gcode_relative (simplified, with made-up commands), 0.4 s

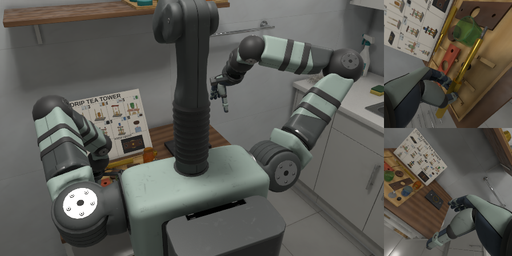R 418 -238 427, 0 0 -100, 100 0 0, 81, tips 13 -10 103, 18 89 104, 3 90 105, -11 90 102. L 518 205 79, -24 22 -95, -97 -12 21, 14, tips 13 -27 103, 19 -53 105, 5 -54 104, -9 -34 50. Base. Camera -392 170 879, 80 -31 -52, -36 -93 0

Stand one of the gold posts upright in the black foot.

T1 G91 G1 X-0.3 Y0.7 Z0.2
T2 G91 G1 X13.3 Y66.4 Z71.2 A0.1 B0.0 C8.0 S0.5
T2 M100 (ring) 0.0 -0.9 -1.4
